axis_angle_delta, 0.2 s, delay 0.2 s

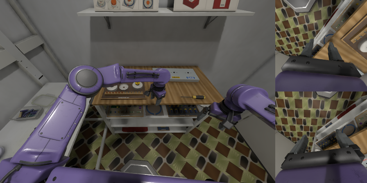R 357 -353 190, 0 0 -100, 39 92 0, 94. L 509 -86 145, -1 1 -100, 86 51 0, 50. Base. Head 4 48. Camera 129 5 648, 67 5 -74, 7 -100 0

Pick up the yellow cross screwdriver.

right position: 0.0 0.0 0.0
left position: 0.1 -1.9 -2.9; rotation: -0.10 -0.06 -0.99 3.9
